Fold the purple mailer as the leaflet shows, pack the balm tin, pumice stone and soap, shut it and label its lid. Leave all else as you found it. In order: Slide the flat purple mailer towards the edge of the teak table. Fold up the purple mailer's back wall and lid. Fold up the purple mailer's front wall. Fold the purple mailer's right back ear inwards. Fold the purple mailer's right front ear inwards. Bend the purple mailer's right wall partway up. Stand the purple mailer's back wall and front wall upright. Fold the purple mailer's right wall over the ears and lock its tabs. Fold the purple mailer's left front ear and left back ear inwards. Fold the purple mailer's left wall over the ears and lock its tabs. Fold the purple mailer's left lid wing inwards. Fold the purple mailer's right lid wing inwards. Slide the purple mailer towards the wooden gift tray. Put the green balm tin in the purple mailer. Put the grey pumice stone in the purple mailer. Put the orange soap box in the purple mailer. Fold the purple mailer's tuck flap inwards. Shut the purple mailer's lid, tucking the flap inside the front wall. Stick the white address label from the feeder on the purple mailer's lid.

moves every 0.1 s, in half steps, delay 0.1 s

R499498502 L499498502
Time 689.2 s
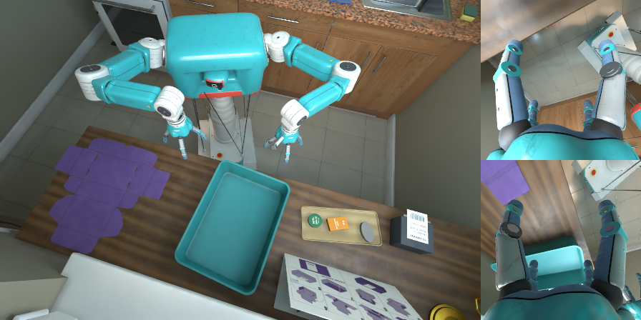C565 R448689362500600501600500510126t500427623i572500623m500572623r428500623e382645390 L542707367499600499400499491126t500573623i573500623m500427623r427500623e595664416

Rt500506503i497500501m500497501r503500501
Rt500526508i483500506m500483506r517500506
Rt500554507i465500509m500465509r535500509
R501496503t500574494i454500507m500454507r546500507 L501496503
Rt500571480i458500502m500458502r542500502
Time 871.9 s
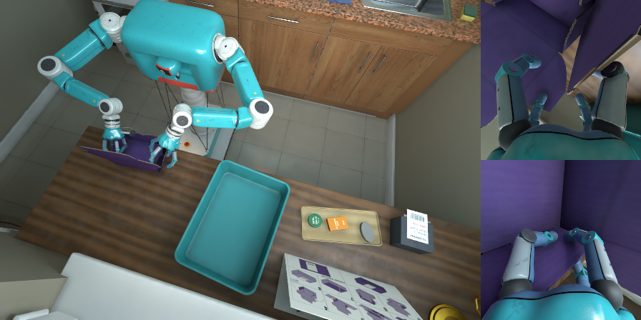C565 R358738370492570429425449458013t500484620i515500622m500510619r492500620e301688444 L417709354447572455536567565078t500547623i546500623m500456623r453500623e515687390

L491492504503486504500m500495500
hold
hold
Lm500496500
Lm500496500
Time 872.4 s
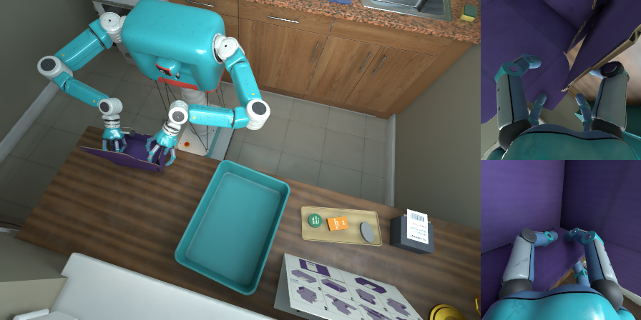C565 R358738370492570429425449458013t500484620i515500622m500510619r492500620e301688444 L416709354449571452531567567080t500547623i546500623m500454623r453500623e513687389

hold
L499500497m500496500
L498502495
Lm500496500
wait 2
L485490510505486503500
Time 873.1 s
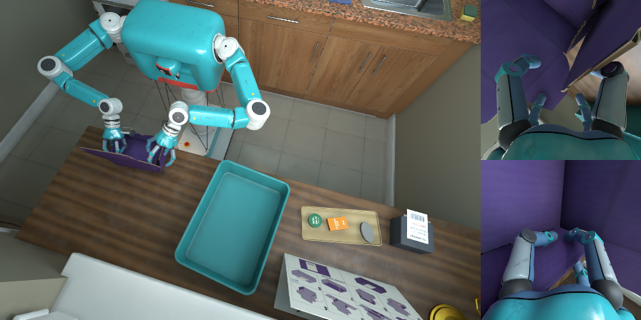C565 R358738370492570429425449458013t500484621i515500622m500510619r492500620e301688444 L416709354449571452531567567081t500547623i546500623m500453623r453500623e513688389

L475484521510472508500
L468484528509466512500
L472492530508464511500e454500488
L472500526508464511500
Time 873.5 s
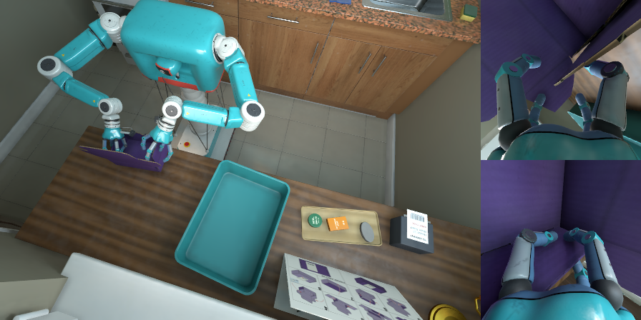C565 R358738370492570429425449458013t500484620i515500622m500510619r492500620e301688444 L412707357454572448516565575082t500547623i546500623m500451623r453500623e507688387

L473504517508466511500m500499500
L475512512505466512500t500501500m500502500
L477518508505464512500t500502500m500503500
L479526505505464512500
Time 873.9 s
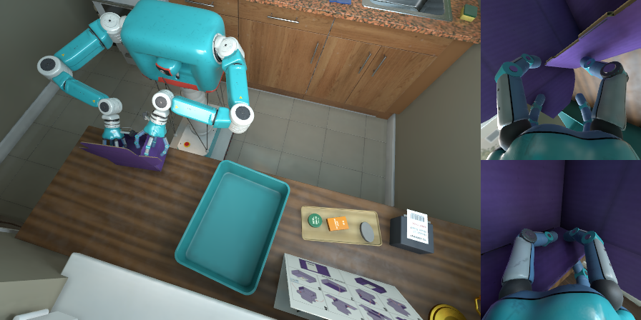C565 R358738370493570429426449457013t500484620i515500622m500510619r492500620e300688445 L407708361463571440491561578082t500545623i546500623m500450623r453500623e497690386

L484532500505464512500t500503500
L489536499504464514500
L494538499504464514500t500503500
L497540501502464513500e475530509
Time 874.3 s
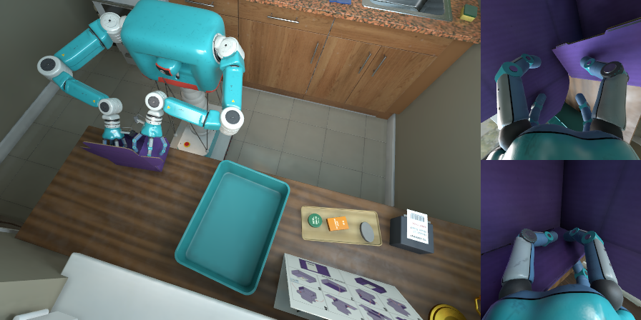C565 R358738370492570429426448457013t500484620i515500622m500510619r492500620e301688444 L404715362474570433461556574080t500546623i546500623m500453623r453500623e486697387

L504544500502466513500t500503500e484530509
L515548497502476508500
L522550494503486504500
L515544497509492500500
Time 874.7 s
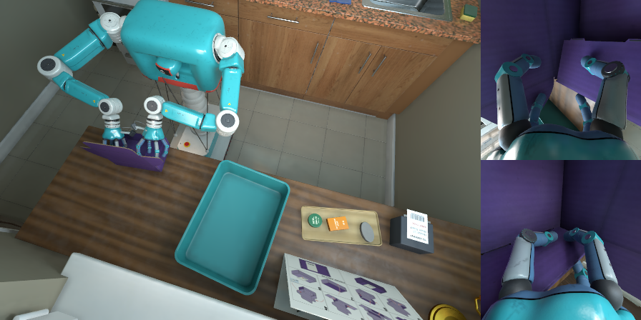C565 R358738370492570429426448457013t500484620i515500622m500510619r492500620e301687444 L406725362483570430443550565081t500547623i546500623m500453623r453500623e486704389

L505536503518496496500t500502501
L500528509527500492500
L500524512534500491500t500501501
L500522512536500492500
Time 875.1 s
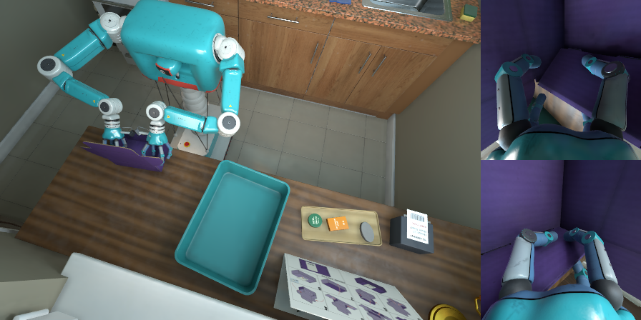C565 R358738370492570429426448457013t500484620i515500622m500510619r492500620e301687444 L408732363486578439442543569082t500548623i546500623m500453623r453500623e485706390

L500520512533500493500t500499500e488498500
L501512507521502495500
L499502502508502498500
L500500500
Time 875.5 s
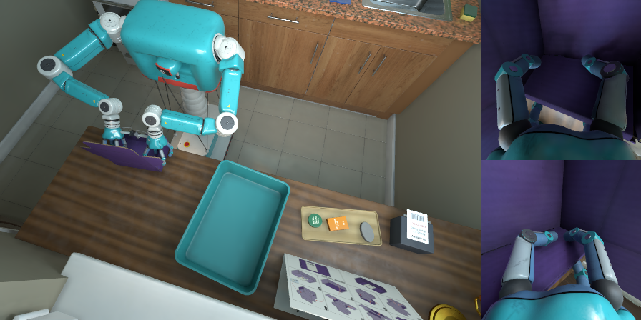C565 R358738370492570429426448457013t500484620i515500622m500510619r492500620e301687444 L408736365490590458443529577082t500548624i546500623m500453623r453500623e483707390

hold
R499516502t500524482i463500466m500468471r533500468 Lt500499499
Rt500519488i468500476m500474480r527500477
Rt500514492i475500483m500481487r521500485
Rt500510495i480500489m500486492r516500490
Rt500508496i484500491m500489494r512500492
Rt500506497i486500493m500492496r510500494
Rt500505498i488500494m500494497r508500496
R499516502t500504498i490500495m500495498r506500497
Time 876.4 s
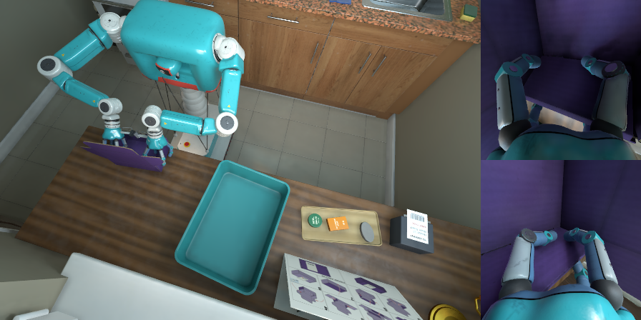C565 R358739370493570429426449457014t500483621i515500622m500510620r491500620e301687444 L408736365490591459444529577081t500547623i546500623m500453623r453500623e483707390

Rt500503498m500496498
Ri492500496m500497498r505500497 L500498500497500501500t500495500i496500500m500504500r504500500
Rt500502499i492500497m500497499r504500498 L503496495487504502500i495500500m500505500r505500500
L504496489475506504500i495500500m500505500r505500500
Ri493500497m500497499 L505494487469508506500t500495500i495500500m500505500r505500500
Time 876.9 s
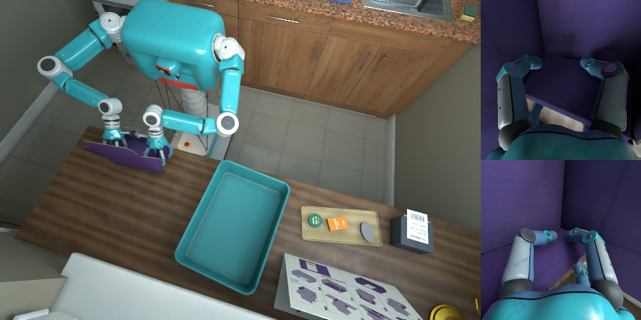C565 R358739370493571429426449457015t500483621i515500621m500511620r491500620e301687444 L408736365488588453444533576076t500545623i543500623m500456623r456500623e484707390

L505494487468508505500t500495500i495500500m500505500r505500500
Rr503500499 L504494489468506508500i495500500m500505500r505500500
L503494490470506509500t500495500i495500500m500505500r505500500
L504496493481504506500t500495500i495500500m500505500r505500500
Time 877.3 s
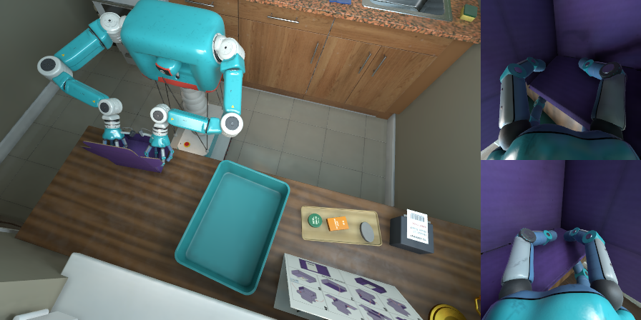C565 R358739370493571430426449457015t500483621i515500621m500511620r491500620e301688444 L408735362481574435446547569068t500543623i538500623m500461623r462500623e489708390

L502498496490502501500t500495500i495500500m500505500r505500500
Lt500495500i495500500m500505500r505500500
Lt500495500i495500500m500505500r505500500
Lt500495500i495500500m500505500r505500500
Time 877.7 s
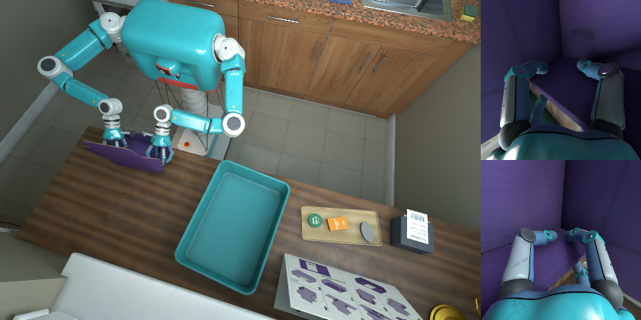C565 R358739370493571430425449457015t500483621i515500621m500511620r491500620e301688444 L409734361479569430446551567059t500540623i532500623m500467623r468500623e491709391

Lt500495500i495500500m500505500r505500500
Lt500494500i495500500m500505500r505500500
Li495500500m500505500r505500500
Ri494500498 Lt500494499i495500500m500505500r505500500
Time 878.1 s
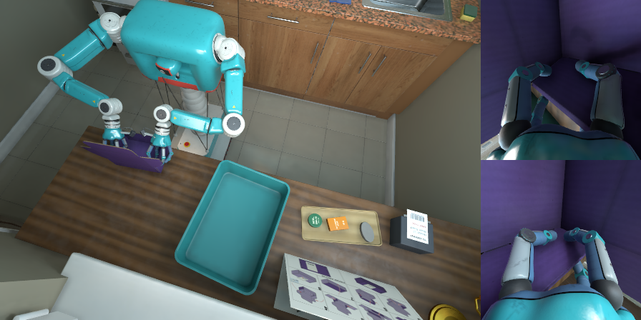C565 R358739370493571430425449457015t500483621i515500621m500511620r491500620e301688444 L409734361479569430446551567052t500537624i527500623m500472623r473500623e491709391

Lt500494499i495500500m500505500r505500500
Lt500493499i495500500m500505500r505500500
Li495500500m500505500r505500500
Lt500494500i495500500m500503500r505500500
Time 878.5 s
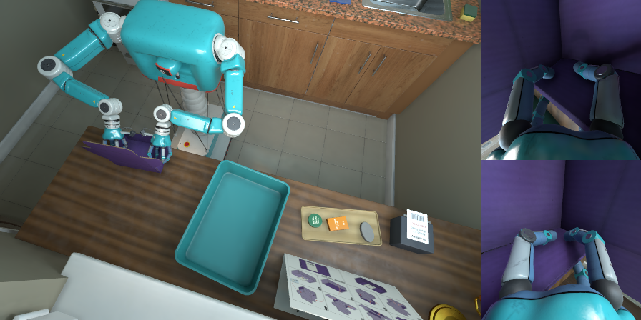C565 R358739370493571430425449457015t500483621i515500622m500511620r491500620e301688444 L409734361479569430446551567044t500534624i522500623m500477623r478500623e491709391

Lt500494500i495500500m500500499r505500500
Lt500493499i495500500m500500499r501500500
Lt500492499i495500500
L501496498t500492499i500500499
Lt500492499
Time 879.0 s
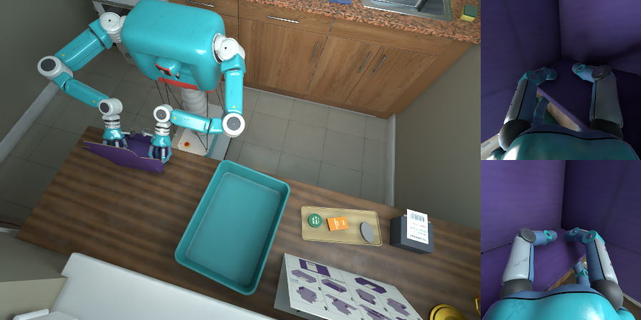C565 R358739370493571430425449457015t500483621i515500622m500511620r491500620e301688444 L409734361479569430446551567042t500531624i517500624m500476623r479500624e491709391

L503494499t500491499
L503494499
Lt500490498
Lt500489498i501500500
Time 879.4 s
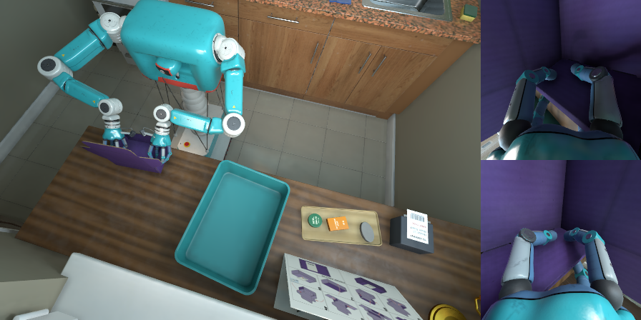C565 R358739370493571430425449457015t500483621i515500622m500511620r491500620e301688444 L409734361479569430446551567040t500529625i518500623m500476623r480500624e491709391

hold
Lt500489498
Lt500488498m500501500
L503504499
L503508499t500487497
L504512497t500486497
L502514496
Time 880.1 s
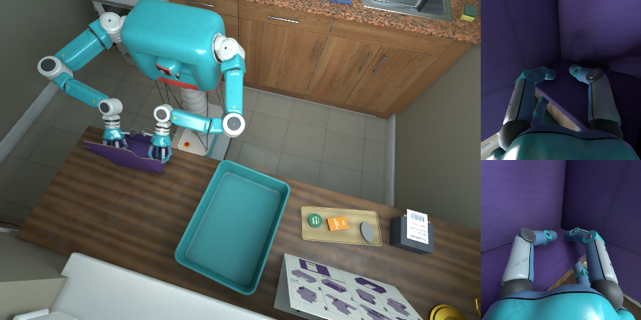C565 R358739370493571430425449457016t500483621i515500622m500511620r491500620e301688444 L408734361479569430446551567038t500526626i519500623m500475624r479500624e491710391

L504518497t500486497
L504520497t500486496
Lt500485496
L505522496
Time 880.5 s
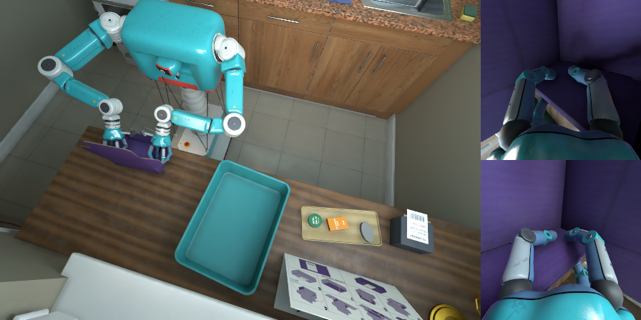C565 R358739370492571430425449457016t500483621i515500622m500511620r491500620e301688444 L408735361478569431446550568037t500524627i519500623m500474624r478500624e491710391

Lm500503499
Rm500496498 Lt500485496
hold
Lt500485496m500503499
Lt500484496
Lm500503499
Lt500483496
L506524494t500482495m500503499
L506528494t500481495
Lt500480492i493500498m500510497r511500496
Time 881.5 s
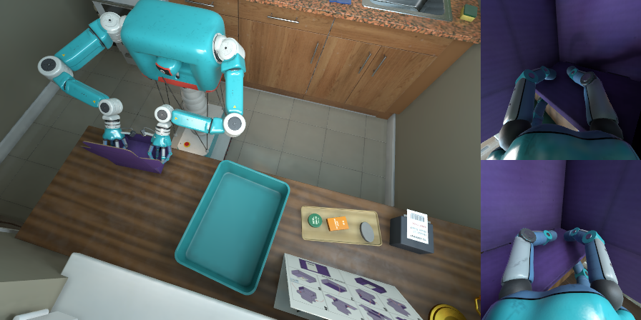C565 R358739370492571430425449457016t500483621i515500622m500511620r491500620e301688444 L408735362477569432447549569037t500522629i519500623m500472624r477500624e492710391

Lt500470484i479500489m500525489r525500487
L507530492t500466480i475500485m500531484r531500482
L504528493t500472485i485500491m500524489r524500487
Lt500484491i493500496m500512495r515500493
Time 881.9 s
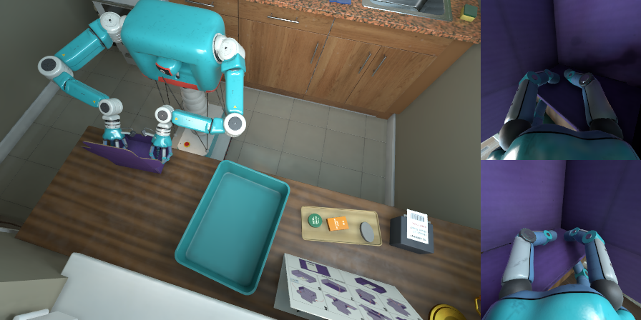C565 R358739370492571430425449457016t500483621i515500622m500511620r491500620e301688444 L409737361478570432447550568013t500508623i509500618m500482620r485500621e492711391

L497520496t500489494i496500499m500507498r510500496
Lt500490495i498500500m500505498r508500497
Lt500491495i499500500m500503499r507500498
Lt500492496i501500500m500502499r506500498
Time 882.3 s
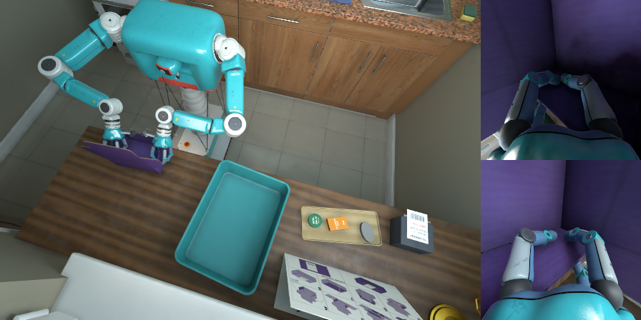C565 R358739370492571430425449457016t500483621i515500622m500511620r491500620e301688444 L409737361478569431447550568013t500509624i510500619m500482621r485500621e492711392

Lr505500498
Ri495500498m500495497 Lt500493497i501500501m500501500r504500499
L497522496i501500501
L497524496i501500501m500501500r503500499
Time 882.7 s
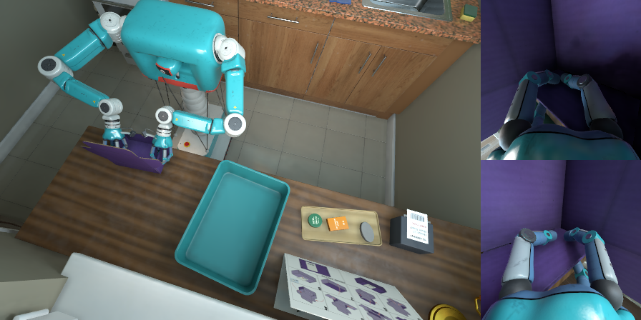C565 R358739370492571430425449457016t500483621i515500622m500511620r491500620e301688444 L409737361478569431447550568014t500509624i511500619m500482620r484500621e492711392

L497526496m500501500
L497528496
Lt500494497i501500500
Lm500501500
